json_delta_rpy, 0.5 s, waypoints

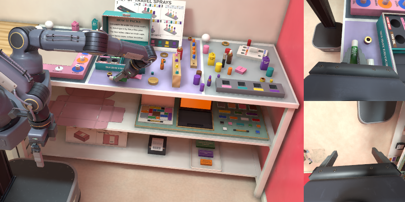R 311 -310 927, 0 0 -100, 0 100 0, 110. L 440 343 807, -70 6 -71, 8 100 0, 20. Base. Camera 693 -1064 1749, -4 79 -61, 100 8 5

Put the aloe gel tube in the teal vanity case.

{"right": {"position": {"x": -0.2, "y": -0.2, "z": 0.0}, "rotation": {"roll": 0.0, "pitch": -0.1, "yaw": 0.0}}, "left": {"position": {"x": -12.5, "y": 53.5, "z": 79.7}, "rotation": {"roll": -2.3, "pitch": -26.3, "yaw": 10.6}, "grip": 0.16}}
